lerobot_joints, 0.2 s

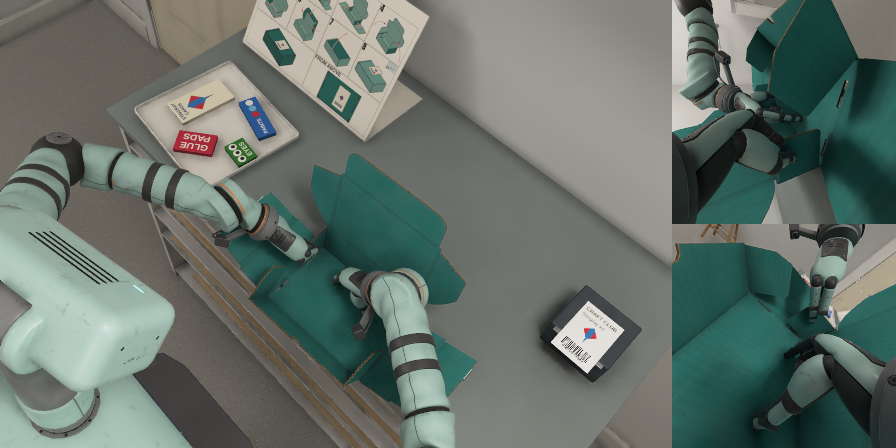R joints 57 27 -56 79 93 -65 -15, 489 14 12, 0 2 -100, 15 99 2, 58, tips 12 -11 102, 14 84 106, 5 37 63. L joints 44 57 -56 113 55 -39 -24, 494 125 58, 64 1 -76, -2 100 0, 0, tips 12 -34 103, 14 -43 105, 6 -38 53. Torso joints 250. Base. Camera 77 -314 1110, 39 36 -85, 72 -69 4
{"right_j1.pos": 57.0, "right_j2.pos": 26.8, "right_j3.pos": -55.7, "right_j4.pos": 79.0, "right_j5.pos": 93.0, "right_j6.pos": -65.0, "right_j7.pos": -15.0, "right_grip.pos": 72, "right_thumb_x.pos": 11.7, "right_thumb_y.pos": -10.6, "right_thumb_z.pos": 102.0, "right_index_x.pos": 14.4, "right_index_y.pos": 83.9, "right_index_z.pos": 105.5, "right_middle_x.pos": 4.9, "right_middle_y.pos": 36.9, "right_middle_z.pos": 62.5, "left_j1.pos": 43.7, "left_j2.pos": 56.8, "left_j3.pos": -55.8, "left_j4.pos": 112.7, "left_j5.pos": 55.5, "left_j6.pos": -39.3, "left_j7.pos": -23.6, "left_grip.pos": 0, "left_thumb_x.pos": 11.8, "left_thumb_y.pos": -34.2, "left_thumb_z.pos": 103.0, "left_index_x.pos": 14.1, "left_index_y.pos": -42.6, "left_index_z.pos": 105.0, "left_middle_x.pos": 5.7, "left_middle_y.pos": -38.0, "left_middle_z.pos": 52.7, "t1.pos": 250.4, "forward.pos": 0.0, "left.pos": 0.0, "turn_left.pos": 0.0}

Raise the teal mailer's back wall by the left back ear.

{"right_j1.pos": 56.4, "right_j2.pos": 26.2, "right_j3.pos": -56.0, "right_j4.pos": 77.6, "right_j5.pos": 92.1, "right_j6.pos": -64.3, "right_j7.pos": -15.6, "right_grip.pos": 54, "right_thumb_x.pos": 15.6, "right_thumb_y.pos": -6.0, "right_thumb_z.pos": 102.9, "right_index_x.pos": 11.8, "right_index_y.pos": 73.9, "right_index_z.pos": 106.6, "right_middle_x.pos": 4.9, "right_middle_y.pos": 36.8, "right_middle_z.pos": 62.5, "left_j1.pos": 42.7, "left_j2.pos": 56.0, "left_j3.pos": -56.3, "left_j4.pos": 111.9, "left_j5.pos": 54.0, "left_j6.pos": -38.8, "left_j7.pos": -24.0, "left_grip.pos": 0, "left_thumb_x.pos": 18.6, "left_thumb_y.pos": -69.1, "left_thumb_z.pos": 80.4, "left_index_x.pos": 23.4, "left_index_y.pos": -6.6, "left_index_z.pos": 76.6, "left_middle_x.pos": 5.7, "left_middle_y.pos": -38.0, "left_middle_z.pos": 52.5, "t1.pos": 249.2, "forward.pos": 0.0, "left.pos": 0.0, "turn_left.pos": 0.0}
